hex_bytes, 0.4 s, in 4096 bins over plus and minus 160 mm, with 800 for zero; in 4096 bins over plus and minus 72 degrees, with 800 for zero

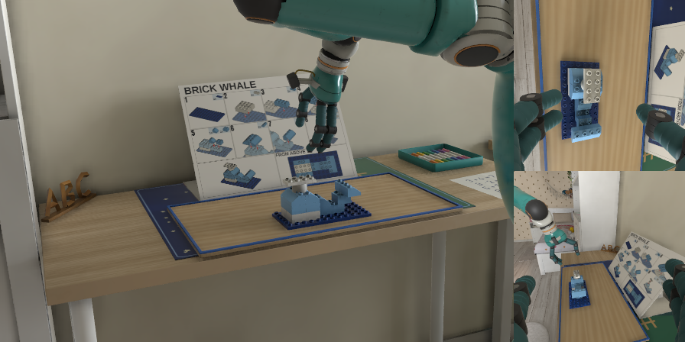R 508 106 1464, -99 12 -8, -9 -6 99, 126, tips 0 -75 146, 12 74 147, -12 74 147. L 90 283 1283, -29 91 31, -27 -38 88, 75, tips 0 47 145, 12 -45 146, -12 -46 147. Base. Camera 1228, -1 27 96, 100 5 0

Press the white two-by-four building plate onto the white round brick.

done
